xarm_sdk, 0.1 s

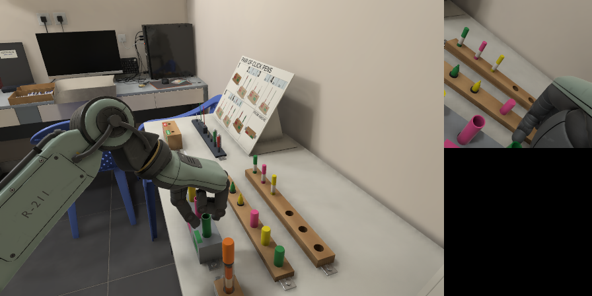R 367 388 93, 7 3 -100, 92 39 8, 11, tips 19 35 148, 21 77 150, 8 54 76, -13 50 68. Camera 435 -18 450, -7 89 -45, 100 7 -2
arm.set_servo_cartesian([367.1, 388.4, 92.5, 175.5, -0.1, 112.9])
arm.set_gripper_position(84)
arm.move_thumb(19.2, 35.1, 148.2)
arm.move_index(20.6, 77.1, 149.6)
arm.move_middle(8.2, 54.0, 76.3)
arm.move_ring(-13.4, 50.2, 67.7)

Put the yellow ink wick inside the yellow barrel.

arm.set_servo_cartesian([374.2, 397.3, 112.4, 175.5, 0.0, 112.9])
arm.set_gripper_position(81)
arm.move_thumb(19.3, 35.4, 148.2)
arm.move_index(20.7, 76.4, 150.6)
arm.move_middle(8.2, 54.0, 82.3)
arm.move_ring(-13.4, 47.2, 75.7)
